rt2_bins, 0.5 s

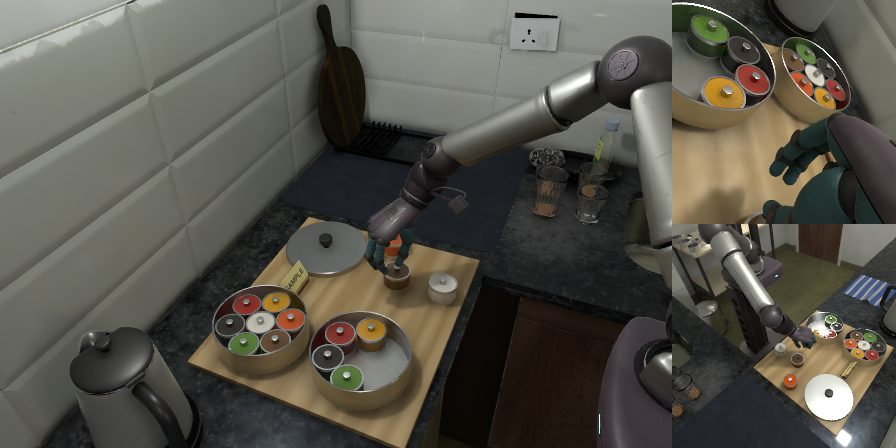R 554 -171 106, 0 1 -100, 63 77 1, 21, tips 15 29 124, 24 64 125, 6 65 125, -10 40 66, -22 39 60. Base. Camera 267 593 834, 37 -70 -61, -90 -44 -5

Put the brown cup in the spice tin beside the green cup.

0 130 108 111 128 128 124 200 128 128 128 128 128 128 128 128 128 128 128 128 128 128 128 128 128 128
